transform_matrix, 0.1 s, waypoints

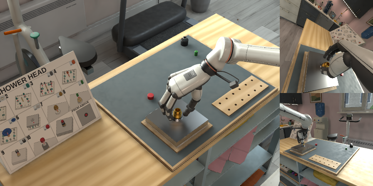R 523 173 957, 7 12 -99, 42 90 14, 41, tips 22 37 176, 33 100 178, 9 99 178, -14 57 93, -31 56 84. Base. Camera -118 938 2008, 54 -48 -69, -67 -74 0
matrix: -0.904 0.422 0.066 0.523 0.427 0.896 0.118 0.173 -0.009 0.135 -0.991 0.957; gripper: 0.041; thumb: 0.022 0.037 0.176; index: 0.033 0.100 0.178; middle: 0.009 0.099 0.178; ring: -0.014 0.057 0.093; little: -0.031 0.056 0.084
base: 0.000 0.000 0.000

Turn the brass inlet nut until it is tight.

matrix: -0.905 0.422 0.059 0.535 0.426 0.897 0.117 0.159 -0.004 0.131 -0.991 0.956; gripper: 0.045; thumb: 0.022 0.034 0.176; middle: 0.009 0.098 0.178; ring: -0.014 0.056 0.092; little: -0.030 0.056 0.083
base: 0.000 0.000 -0.001
